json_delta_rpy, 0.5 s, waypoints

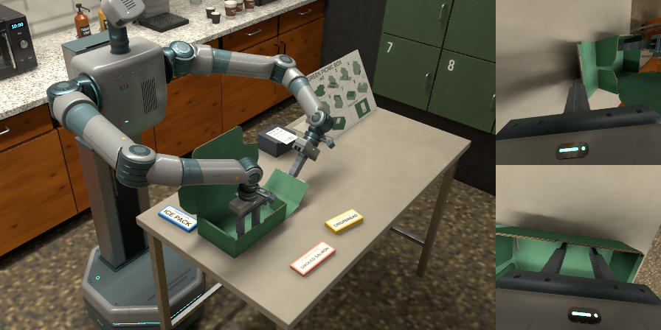R 654 1 15, 1 0 -100, 0 -100 0, 56. L 592 289 43, -1 -69 -73, 0 -73 69, 0. Base. Camera 1476 -912 1155, -55 61 -57, 74 68 1

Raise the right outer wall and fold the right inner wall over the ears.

{"right": {"position": {"x": -1.0, "y": -0.2, "z": -7.9}, "rotation": {"roll": -0.3, "pitch": 0.0, "yaw": -0.1}, "grip": 0.45}, "left": {"position": {"x": 0.2, "y": -23.7, "z": 4.4}, "rotation": {"roll": -4.6, "pitch": -0.3, "yaw": 0.2}, "grip": 0.12}, "base": {"forward": 0.0, "left": 0.1, "turn_left": 0.1}}
